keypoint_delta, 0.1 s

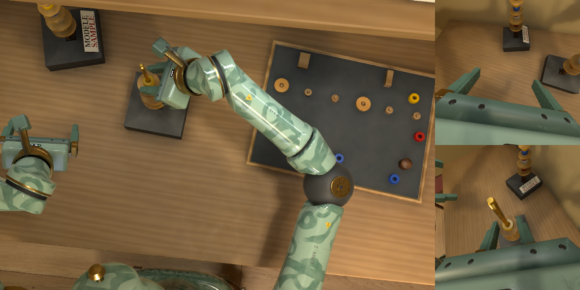R -139 938 320, -67 71 20, 29 0 96, 37. L -350 936 216, -17 73 66, 97 24 -1, 110. Base. Camera 1154, 0 98 19, 100 0 0

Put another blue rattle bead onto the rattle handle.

R536495490 L500500500 B500500500
